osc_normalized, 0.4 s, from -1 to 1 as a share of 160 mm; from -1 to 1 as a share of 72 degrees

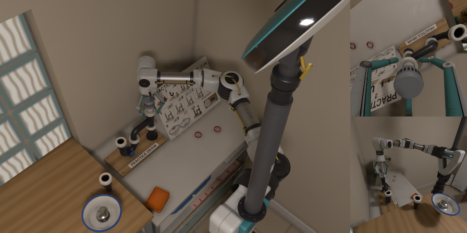R 709 -217 234, 0 0 -100, 87 50 0, 67, tips 0 -40 199, 35 20 200, -35 20 199. Base. Camera -141 495 1522, 44 -46 -77, -72 -69 0

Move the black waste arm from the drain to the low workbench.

[0.001, 0.001, -0.104, 0.000, 0.000, 0.000, 0.23, 0.000, 0.000, 0.000, 0.000, 0.000, 0.000, 0.000, 0.000, 0.000, 0.000, 0.000, 0.000]
